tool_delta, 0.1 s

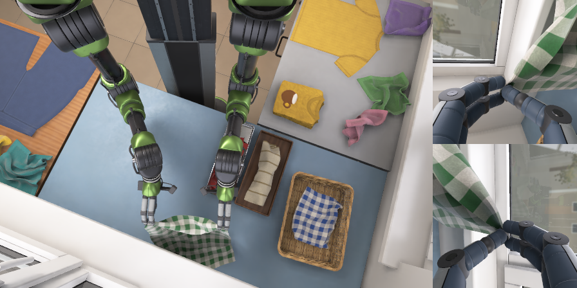R -216 976 -33, -7 28 -96, -3 -96 -28, 0, tips 0 -6 142, 12 6 144, -12 6 144. L 31 976 -49, -6 28 -96, 3 96 28, 0, tips 0 5 142, 12 -8 144, -12 -7 144. Base. Camera 1268, 1 97 23, 100 -1 0

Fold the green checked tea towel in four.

R488538493489503499500t500513494i500490496m500489495 L511464486510497499500t500488494i500511495m500510496 B500500500
